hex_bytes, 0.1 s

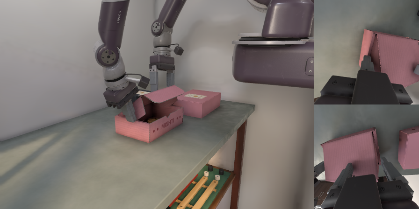R 19 184 847, 1 97 -22, 63 17 75, 86. L -86 242 692, 22 93 31, 53 -38 76, 0. Base. Camera 318, 0 28 96, 100 1 0

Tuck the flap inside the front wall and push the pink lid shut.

7D37DF7BF6C284A8C9156800800800800800800FEE800800800
